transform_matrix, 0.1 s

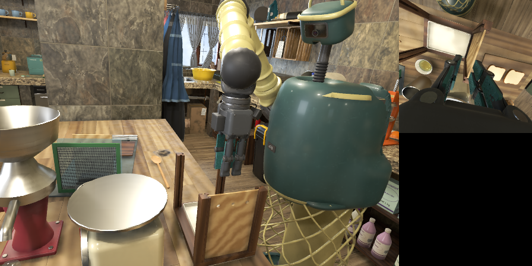R 528 331 287, 0 1 -100, -7 100 1, 28. Base. Camera 744 831 557, -25 -91 -34, -97 24 8
matrix: -0.998 -0.070 0.004 0.528 -0.070 0.998 0.005 0.331 -0.004 0.005 -1.000 0.287; gripper: 0.028
base: 0.000 0.000 0.000

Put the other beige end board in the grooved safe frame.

matrix: -0.998 -0.061 0.004 0.560 -0.061 0.998 0.005 0.294 -0.004 0.005 -1.000 0.303
